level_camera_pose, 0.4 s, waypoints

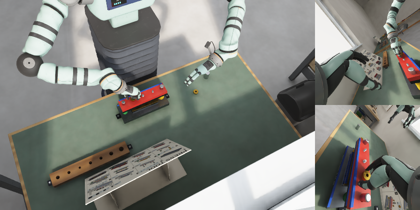R -69 1103 585, -2 100 -1, 100 2 -4, 20, tips 12 17 104, 13 62 105, 5 36 61. L 189 975 612, -47 85 -23, 55 49 68, 69, tips 13 2 105, 20 -80 105, 5 -81 105. Base. Camera 1229, 4 89 45, 100 -4 0
R483776396498600499600502496020t500500500i500500500m500500500 L547744403453585477555549568069t500500500i500500500m500500500 B500500500

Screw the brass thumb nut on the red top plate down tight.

R483775396499600500575501566020 Lt500501500i500499500
